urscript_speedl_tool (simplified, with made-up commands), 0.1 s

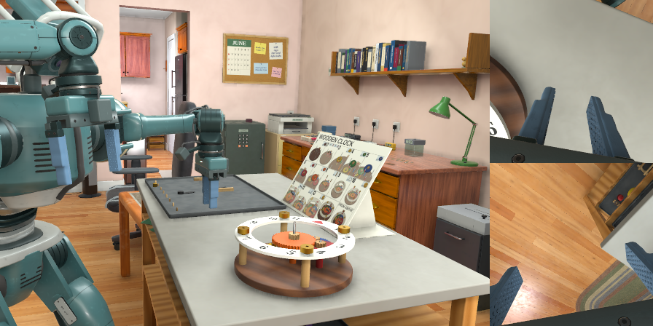R -249 142 690, 12 99 -4, 36 0 93, 110. L -83 295 1074, 0 100 0, -43 0 91, 35. Base. Camera 424, 0 17 98, 100 -3 0

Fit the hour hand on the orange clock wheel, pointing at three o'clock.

right: speedl(in_tool([0.000, 0.000, 0.000, 0.00, 0.00, 0.00]), a=5)
right: rq_move(0)
left: speedl(in_tool([-0.062, 0.217, 0.021, 0.03, -0.01, -1.31]), a=5)
left: rq_move(174)
set_base([0.000, 0.000, 0.00])
